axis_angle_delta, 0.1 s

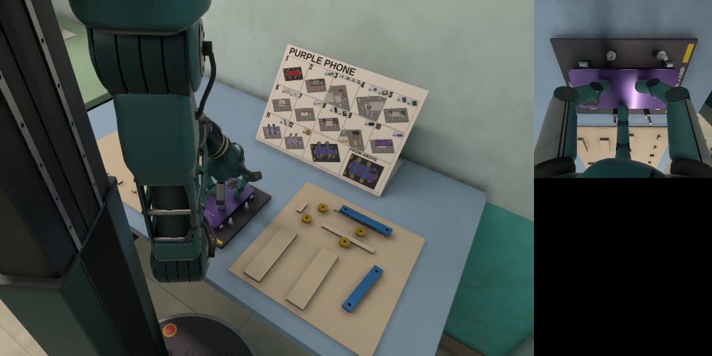R 114 265 43, 0 1 -100, -88 -48 0, 42, tips 0 -30 152, 25 15 152, -25 15 152. Base. Camera 212 -382 719, 0 73 -68, 100 5 6

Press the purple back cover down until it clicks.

position: 0.0 0.0 -1.0; rotation: -0.94 0.26 -0.23 0.2; gripper: 4.4; thumb: 0.0 -0.1 0.0; index: 0.1 0.0 0.1; middle: -0.1 0.0 0.0
base: 0.0 0.0 0.0
